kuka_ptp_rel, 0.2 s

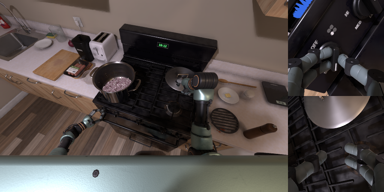R joints 8 0 122 3 -100 134, 524 -227 1107, 51 4 -86, -57 -73 -37, 28, tips 0 -23 145, 12 22 147, -12 22 146. L joints 0 24 45 -52 56 91, 476 327 852, 75 -58 -30, -57 -35 -74, 8, tips 0 11 146, 12 -13 146, -12 -14 145. Torso joints 893. Base. Head 0 57. Camera 121 0 1641, 54 0 -84, 0 -100 0

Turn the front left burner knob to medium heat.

R: PTP_REL {A1 -0.05, A2 0.06, A3 0.08, A4 0.06, A5 -0.01, A6 0.04}
L: PTP_REL {A1 -0.46, A2 0.20, A3 0.43, A4 0.27, A5 0.00, A6 -0.01}
L: GRIP(10.7)
L: SET_thumb({thumb_x 0.0, thumb_y 9.6, thumb_z 2.5})
L: SET_index({index_x 0.0, index_y -6.3, index_z 1.2})
L: SET_middle({middle_x 0.0, middle_y -6.1, middle_z 1.1})
